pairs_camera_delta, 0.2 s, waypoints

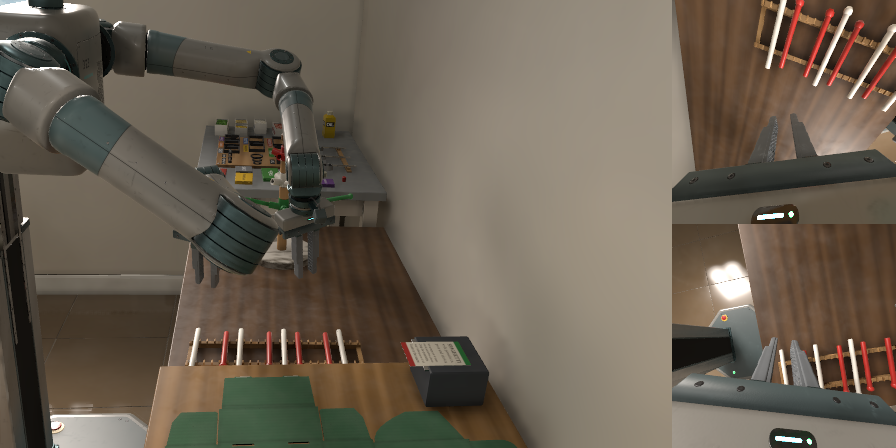R -286 122 1403, -11 77 63, 96 23 -12, 25. L -71 105 1462, -2 84 54, -84 28 -46, 25. Base. Camera 803, 8 -92 -38

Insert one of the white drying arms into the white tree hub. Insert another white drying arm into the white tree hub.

R: position x=-4 y=+39 z=-59 rotation rx=+3.5 ry=-9.7 rz=-8.6 | L: position x=-14 y=+38 z=-62 rotation rx=-2.0 ry=+11.3 rz=+10.3 | base forward=+0 left=+0 turn_left=+0.0
